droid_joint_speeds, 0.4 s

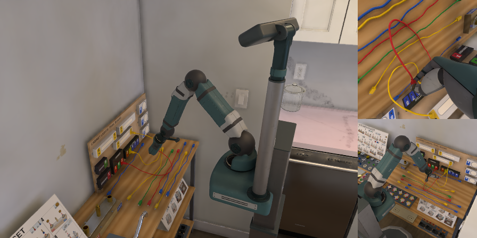R joints 14 41 116 -15 -113, 597 -167 964, 52 -69 -49, 28 69 -67, 0, tips 13 36 124, 16 58 126, 7 44 63. Torso joints 752. Camera -151 1131 1940, 36 -81 -47, -91 -41 0

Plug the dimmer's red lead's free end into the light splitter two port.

[-0.18, 0.49, -0.68, 0.34, -0.61, 1.00, 0.000, 0.000, 0.000, 0.000, 0.000, 0.000, 0.000, 0.000, 0.000, 0.000]
